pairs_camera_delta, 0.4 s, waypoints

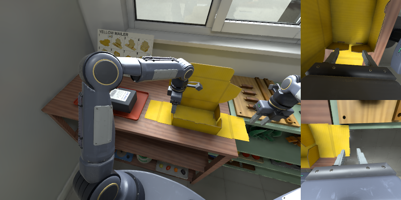R 505 103 595, 0 67 74, 98 14 -13, 36. L 128 27 668, 1 67 75, -28 72 -64, 74. Base. Head 18 48. Camera 597, 0 -67 -74

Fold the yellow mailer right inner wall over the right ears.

R: position x=+30 y=+41 z=+46 rotation rx=+0.0 ry=+2.6 rz=+2.9 | L: position x=-1 y=+7 z=+5 rotation rx=-0.1 ry=-0.2 rz=+0.2 grip=+1 | base forward=+0 left=+0 turn_left=+0.0 | head pan=-0.2 tilt=+0.0
